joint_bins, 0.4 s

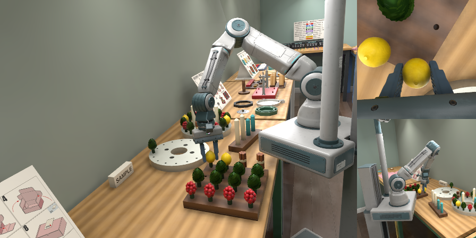R joints -23 52 54 116 -55 43 -47, 237 413 72, -9 3 -100, 39 92 -1, 38. Torso joints 612. Base. Camera -548 968 559, 83 -46 -31, -52 -85 -12

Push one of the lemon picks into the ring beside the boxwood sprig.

143 119 143 112 150 150 112 0 128 128 128 128
